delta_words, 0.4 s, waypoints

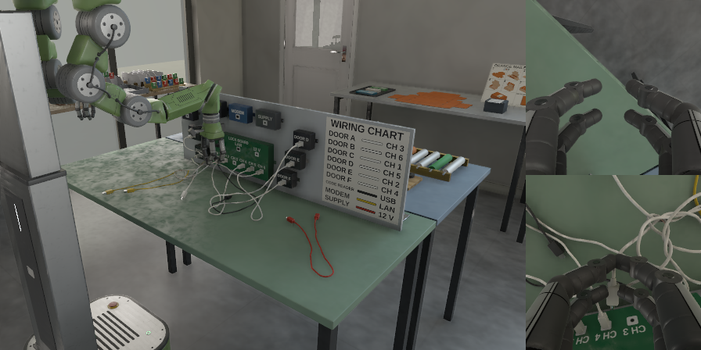R -185 549 1509, 0 100 0, -57 0 82, 0, tips 19 -2 146, 18 7 147, -18 11 146, -18 -13 145. L -797 479 1908, 1 100 0, -6 0 100, 24, tips 19 20 147, 18 -20 147, -18 -20 147, -18 21 147. Base. Camera 665, 0 37 93, 100 0 0

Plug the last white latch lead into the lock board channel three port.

R right 27 down 20 away 34 ccw 14t500533475i500453460m500456466r500544468 L right 0 open 1t500501500i500500500m500500501r500500500 B500500500
